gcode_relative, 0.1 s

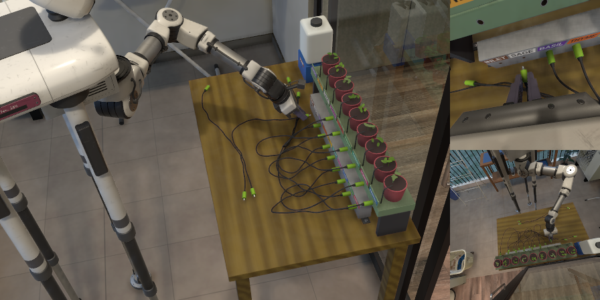R 827 -75 38, 54 -19 -82, -32 -95 0, 11. Base. Camera 37 -1233 1335, 27 64 -72, 88 -47 -10

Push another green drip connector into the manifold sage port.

G91 G1 X0.0 Y0.0 Z0.0 A0.0 B0.0 C0.0 S0.0
